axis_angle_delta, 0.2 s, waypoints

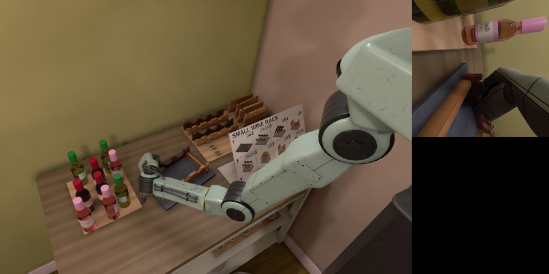R 629 239 50, 31 -65 -69, 92 38 7, 6, tips 20 45 147, 30 70 149, 9 70 149, -13 52 67. Base. Camera -141 429 1012, 63 -34 -70, -42 -91 6

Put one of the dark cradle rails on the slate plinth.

position: -0.1 -0.1 -0.1; rotation: -0.24 0.97 0.08 0.2; gripper: 0.0; thumb: -0.1 0.0 0.0; index: 0.0 -0.1 0.0; middle: -0.1 0.0 0.0; ring: 0.0 -0.1 0.0
base: 0.0 0.0 0.0
